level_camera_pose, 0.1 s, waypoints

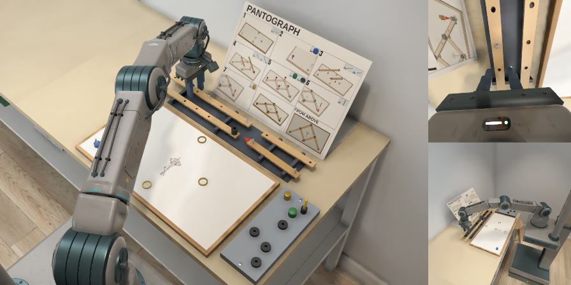R -75 1021 1104, 0 100 0, -67 0 -74, 35. Camera 1853, -1 76 65, 100 2 0
R481755526500600500433500426035

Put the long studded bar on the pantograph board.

R481755526499600500433500426009
